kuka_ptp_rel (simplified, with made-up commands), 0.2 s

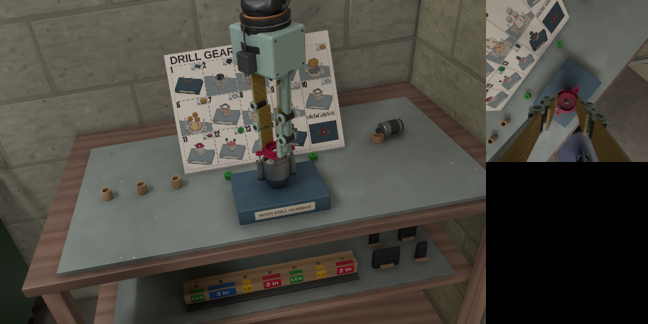R joints 42 41 108 0 30 18, 584 -490 168, 0 0 -100, -87 -50 0, 43. Torso joints 164. Camera -162 -364 637, 82 -6 -56, -15 -98 -11

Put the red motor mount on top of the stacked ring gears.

PTP_REL {A1 0.20, A2 0.28, A3 -0.19, A4 0.81, A5 0.22, A6 -0.86}
GRIP(36.1)
